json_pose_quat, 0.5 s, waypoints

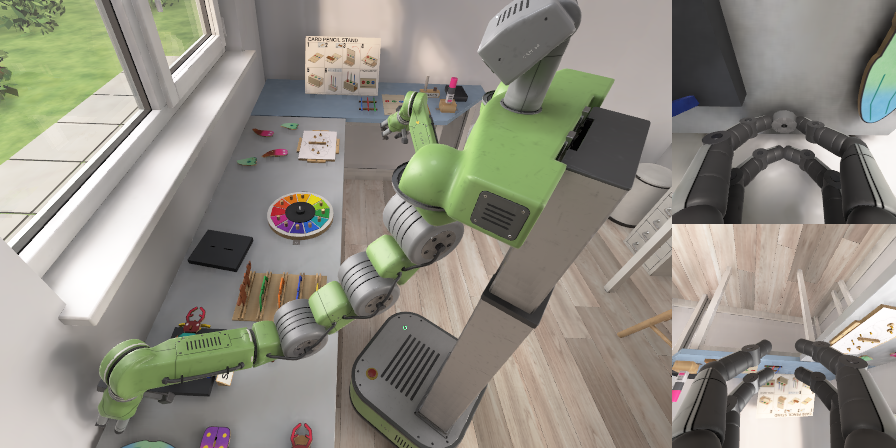R 527 -461 148, 51 -40 -76, 62 79 0, 25, tips 18 -21 146, 18 20 146, -18 20 146, -18 -20 147. L 446 744 23, 38 27 -88, -58 81 0, 20, tips 18 18 145, 18 -18 146, -18 -6 141, -18 6 141. Base. Camera -72 652 840, 44 -56 -70, -78 -63 2
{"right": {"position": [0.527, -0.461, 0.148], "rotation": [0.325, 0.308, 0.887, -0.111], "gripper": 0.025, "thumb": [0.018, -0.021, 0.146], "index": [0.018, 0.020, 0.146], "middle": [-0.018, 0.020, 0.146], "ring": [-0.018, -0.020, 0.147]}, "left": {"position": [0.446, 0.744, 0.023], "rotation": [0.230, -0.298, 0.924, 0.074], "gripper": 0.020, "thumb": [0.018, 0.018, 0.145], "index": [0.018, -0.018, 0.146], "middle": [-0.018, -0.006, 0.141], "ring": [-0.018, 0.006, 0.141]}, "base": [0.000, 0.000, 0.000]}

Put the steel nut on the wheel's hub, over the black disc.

{"right": {"thumb": [0.019, -0.021, 0.146], "index": [0.018, 0.021, 0.147], "middle": [-0.018, 0.020, 0.147]}, "left": {"position": [0.440, 0.741, 0.060], "rotation": [0.229, -0.298, 0.924, 0.074], "gripper": 0.006, "thumb": [0.018, 0.007, 0.143], "index": [0.018, -0.002, 0.141], "middle": [-0.018, -0.003, 0.141], "ring": [-0.018, 0.003, 0.141]}}
